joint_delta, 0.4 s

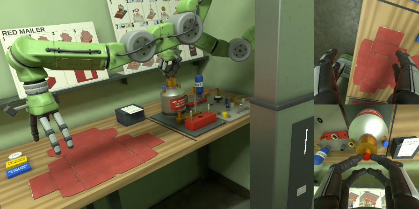R joints -57 16 26 81 104 139 78, 436 188 228, 42 -3 -91, -8 99 -7, 14, tips 18 -15 147, 18 15 147, -18 7 143, -18 -7 143. L joints 91 32 36 34 136 126 -112, 73 764 179, 0 0 -100, 92 40 0, 126, tips 18 74 147, 18 -74 147, -18 -74 147, -18 74 147. Torso joints 808. Base. Camera -633 701 458, 88 -35 -31, -41 -91 -12

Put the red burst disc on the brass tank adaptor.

R500499501501502499496499t500500500i500500500m500499500r500501500
